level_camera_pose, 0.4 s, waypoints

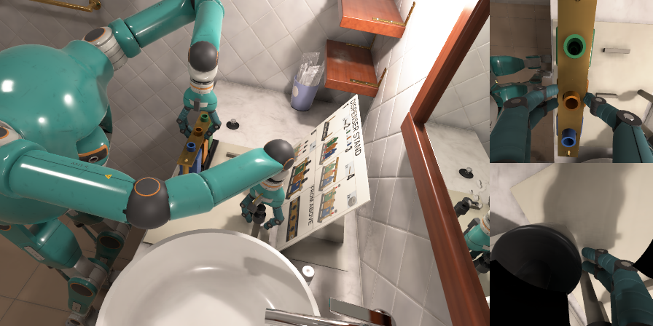R 131 739 582, -3 100 1, -85 -3 52, 31, tips 0 -25 146, 12 23 147, -12 23 147. L -55 633 792, -2 100 -1, 98 2 -17, 33, tips 0 25 145, 12 -25 147, -12 -25 146. Base. Camera 773, 8 68 73, 99 -12 0
R533685395497600501415497552031t500500500i500500500m500500500 L486658448498600499598502483033t500500500i500500500m500500500 B500500500

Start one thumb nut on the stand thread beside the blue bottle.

R533686395497600501415497552030t500502500i500499500m500499500 L486659448498600499598502483019t500469486i500527490m500526490
